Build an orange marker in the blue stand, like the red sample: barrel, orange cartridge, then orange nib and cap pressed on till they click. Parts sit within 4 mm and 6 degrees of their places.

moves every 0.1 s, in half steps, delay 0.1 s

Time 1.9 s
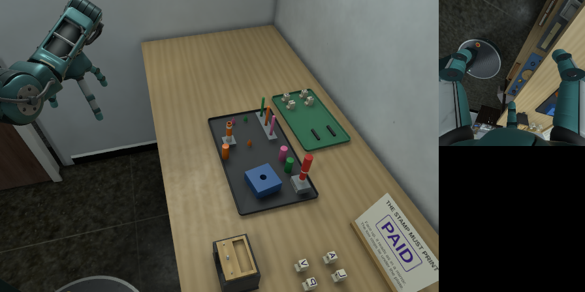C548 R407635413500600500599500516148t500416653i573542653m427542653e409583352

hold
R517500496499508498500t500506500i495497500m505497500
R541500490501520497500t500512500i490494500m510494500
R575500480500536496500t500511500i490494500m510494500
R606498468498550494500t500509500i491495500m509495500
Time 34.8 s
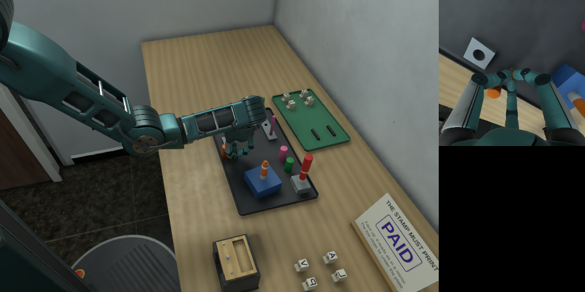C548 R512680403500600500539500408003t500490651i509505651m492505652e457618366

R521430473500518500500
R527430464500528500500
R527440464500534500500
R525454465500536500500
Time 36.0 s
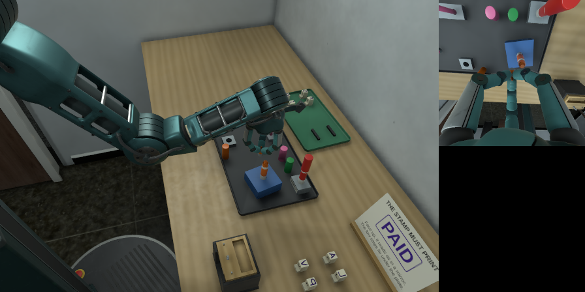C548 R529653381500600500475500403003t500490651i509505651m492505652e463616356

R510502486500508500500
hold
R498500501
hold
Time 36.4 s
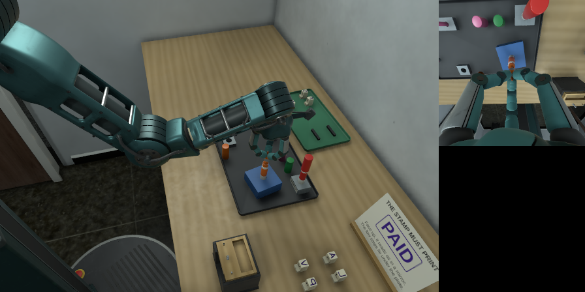C548 R531653378500600500470500405003t500490651i509505651m492505652e463616356

hold
R498506501499498503500
R498510501498500504500
R499512503
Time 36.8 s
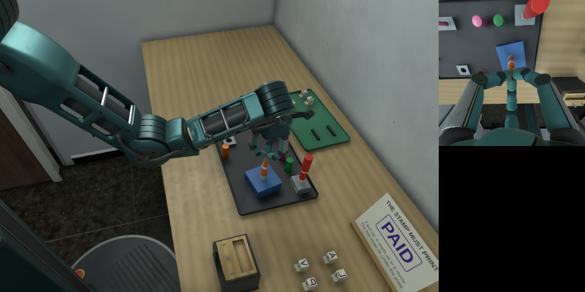C548 R531653378499600500470500404003t500490651i509505651m492505652e464616356

R501510502500500500500
R500510500
R499508498
R500508500
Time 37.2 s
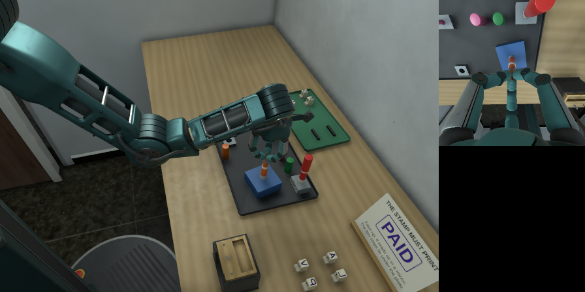C548 R531656379498600499470499405003t500490651i509505651m492505652e463616356

R500510500
R498512501
R497516499499500503500
R496522500i475484480
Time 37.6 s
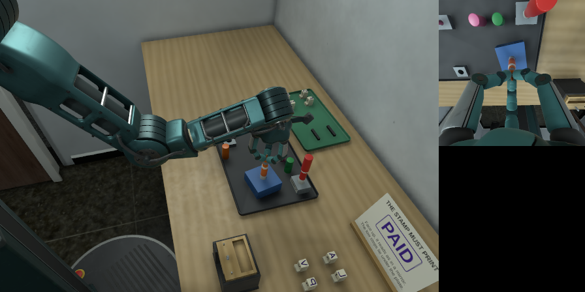C548 R531657379499600500470499405003t500490651i509505651m492505651e463616356

R496528498499500506500i475484481
R494532499i475484481m525485480
R494534499499500506500
hold
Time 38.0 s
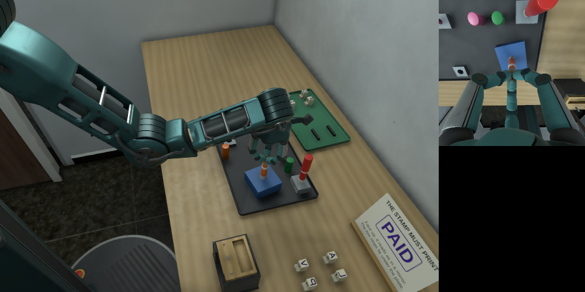C548 R531657379498600500470499405003t500490651i509505651m492505651e463616356

R494534499
hold
hold
R497522499498500504500
R497510499498500501500
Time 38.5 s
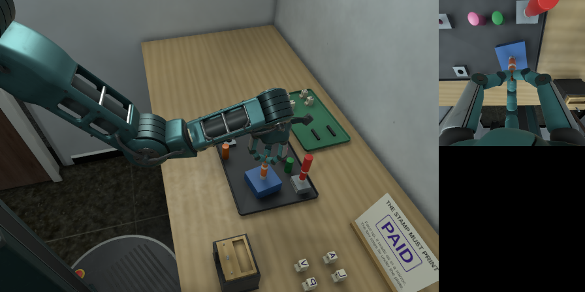C548 R530657379498600500470499404003t500490651i509505651m492505651e464616356

R500500500
R500494500500500500500
R500492500
hold
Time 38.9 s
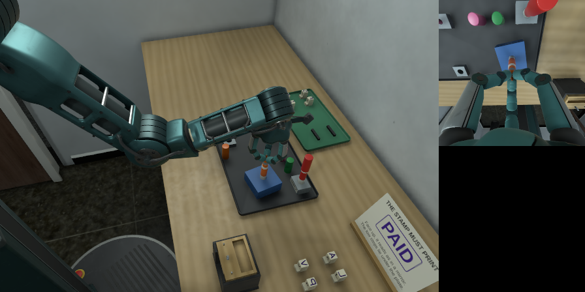C548 R531657379498600499470499404003t500490651i509505651m492505651e463616356

hold
hold
hold
R500508500
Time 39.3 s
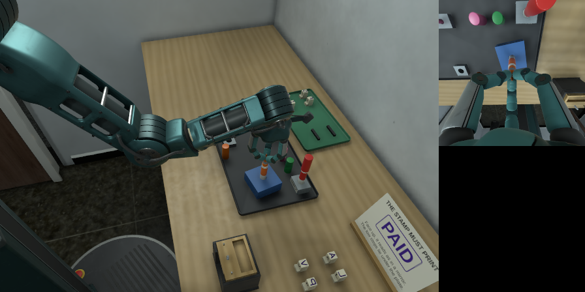C548 R531656379498600499470499404003t500490651i509505651m492505651e463616356

R500512500
R500510500
hold
hold
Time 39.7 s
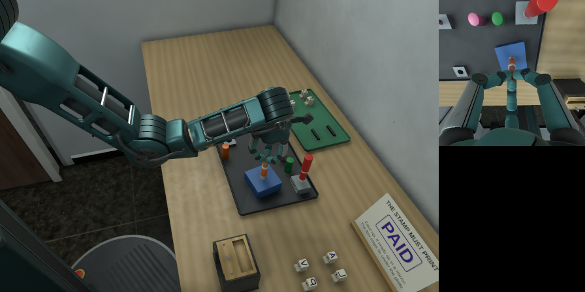C548 R531657379499600499471499404003t500490651i509505651m492505651e463616356

Rt500511494i486492491m514492491
Rt500500501i499500500m501500500
R497506499t500499500i501500500m499500500
Rt500499500i501501500m499501500
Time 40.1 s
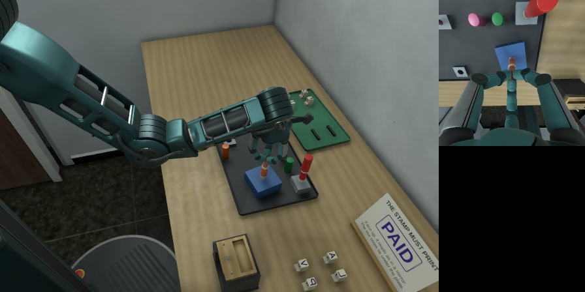C548 R531657379499600499471499404006t500489652i510506652m491505652e463616356

Rt500498499i501501499m499501499
Rt500497500i502501500m498501500
Rt500490500i508505500m491505500
Rt500484501i513508501m486508501
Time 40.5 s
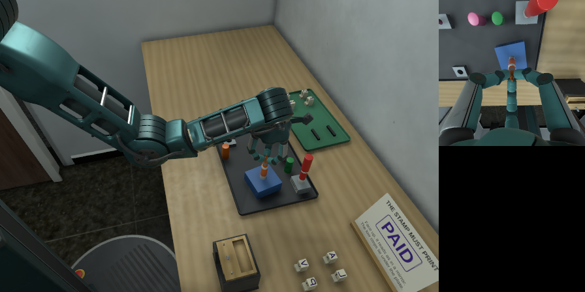C548 R531657379498600499471499404011t500486652i512507651m489506651e463616356

Rt500488501i511506501m488507501
Rt500495501i506503501m494504501
hold
Ri499500500
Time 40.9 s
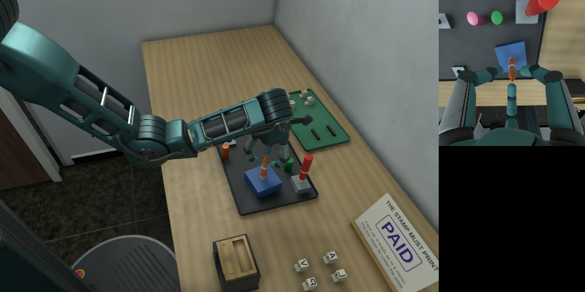C548 R530658379498600499470499404037t500474653i523513652m477513653e463616356

hold
R500498500
R500486500
R500468500
R494450509
